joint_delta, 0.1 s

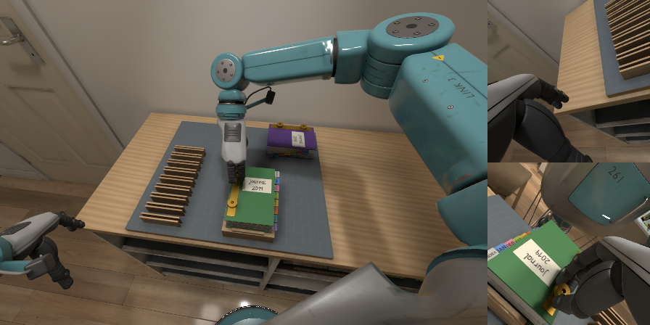R joints 109 30 -108 87 133 -84 -106, 448 -130 121, 2 0 -100, -90 44 -1, 12, tips 14 32 125, 24 59 126, 6 60 125. L joints 25 32 -12 144 27 -114 35, 411 237 102, -8 0 -100, -100 0 8, 96, tips 15 12 123, 21 -106 124, 4 -106 125. Torso joints 220. Base. Head -23 50. Camera 176 -30 509, 59 -25 -77, -39 -92 0

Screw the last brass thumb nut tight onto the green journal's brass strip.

R525595475599506679726488t503514496i498492497m500494497 L502500500501500497501500 T499 B500500500 E500500
